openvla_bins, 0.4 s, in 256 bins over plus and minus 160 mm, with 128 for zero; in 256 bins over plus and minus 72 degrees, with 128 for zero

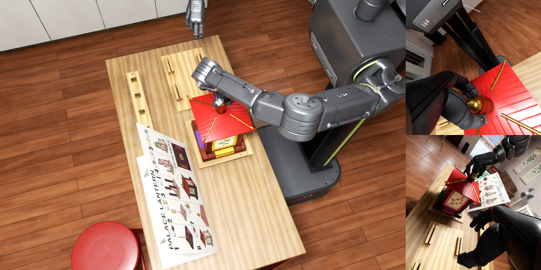R -13 -377 1313, 0 44 90, -9 89 -44, 51, tips 13 8 105, 20 71 106, 5 71 105, -8 34 56, -18 33 50. L 63 -105 1202, -20 52 83, -84 35 -43, 36, tips 13 -15 105, 20 -63 106, 5 -63 105, -8 -35 53, -18 -34 47. Base. Camera 1296, 1 -44 -90

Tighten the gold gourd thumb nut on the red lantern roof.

128 128 128 128 128 128 160 128 128 128 128 128 128 128 128 128 128 128 128 128 128 128 128 128 128 131 105 73 117 128 128 128 128 127 128 128 127 129 128 128 129 129 128 129 128 128 128
